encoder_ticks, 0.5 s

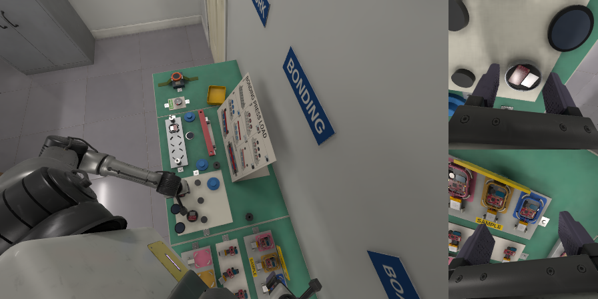R joints -44 2 3 139 0 -85 4, 160 -264 117, 18 -6 -98, -7 -100 5, 94. L joints -9 54 -57 121 19 -69 -59, 155 264 24, 0 0 -100, -84 55 0, 64. Torso joints 622. Base. Head 41 69. Camera 202 37 845, 27 24 -93, 65 -76 0
1547,2075,2080,3630,2049,1082,2088,94,1943,2667,1395,3426,2259,1260,1373,64,622,0,0,2048,2513,2830

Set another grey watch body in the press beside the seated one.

1547,2075,2080,3630,2049,1082,2088,94,1942,2662,1393,3417,2257,1266,1372,48,622,0,0,2048,2512,2830
